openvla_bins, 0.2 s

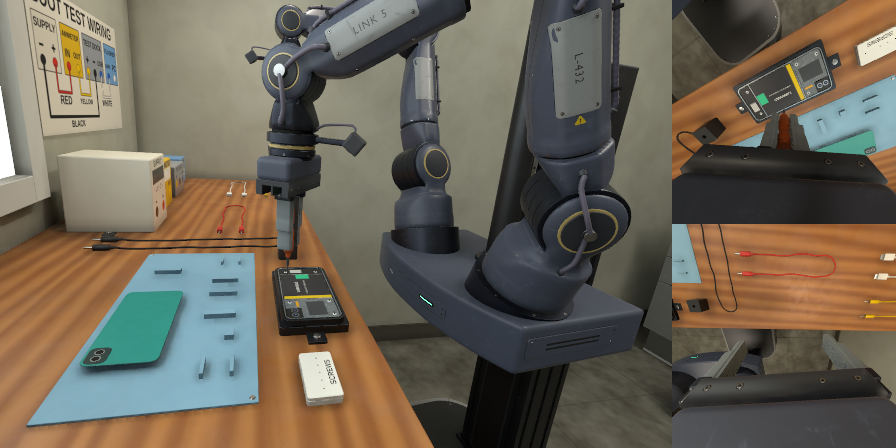R -123 -250 909, -7 96 27, -32 -28 90, 110. L -69 22 533, -7 96 27, -32 23 -92, 14. Camera 1085, 7 -96 -27

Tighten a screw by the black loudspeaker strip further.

128 128 128 128 128 128 255 127 126 133 133 57 108 1
